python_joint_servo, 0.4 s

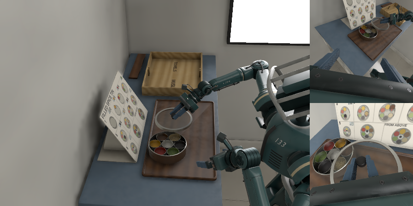R joints 74 103 -83 116 -82 24 -11, 461 -431 115, 79 26 -55, 31 -95 0, 25. L joints 71 48 -29 126 -82 83 11, 388 104 305, 35 -72 -60, -90 -44 0, 110. Torso joints 371. Base. Camera 661 1112 1257, -6 -82 -57, -100 9 -3
right.servo_j([1.283, 1.789, -1.452, 2.025, -1.424, 0.420, -0.192])
right.gripper.move(0.025)
left.servo_j([1.245, 0.839, -0.500, 2.198, -1.430, 1.454, 0.197])
left.gripper.move(0.110)
torso.move(0.371)
base.move(0.000, 0.000, 0.000)

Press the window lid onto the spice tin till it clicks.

right.servo_j([1.255, 1.556, -1.374, 2.055, -1.601, 0.486, -0.034])
right.gripper.move(0.000)
